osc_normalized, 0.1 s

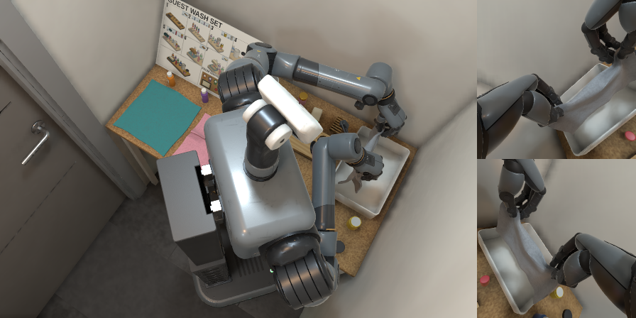R 437 52 220, -1 0 -100, 92 -39 -1, 3, tips 12 37 123, 24 55 125, 6 57 125, -13 51 121. L 553 163 218, -1 1 -100, -58 82 1, 0, tips 19 -41 122, 24 -58 125, 6 -56 125, -13 -49 120. Base. Camera -60 -249 1408, 10 35 -93, 96 -27 0

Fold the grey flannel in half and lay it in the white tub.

[-0.001, 0.005, 0.003, 0.000, 0.000, 0.000, 1.00, 0.000, 0.000, 0.000, 0.000, 0.000, 0.000, 0.000, 0.000, 0.000, 0.000, 0.000, 0.000, 0.000, 0.005, -0.003, 0.000, 0.000, 0.000, 1.00, 0.000, 0.000, 0.000, 0.000, 0.000, 0.000, 0.000, 0.000, 0.000, 0.000, 0.000, 0.000, 0.000, 0.000, 0.000]
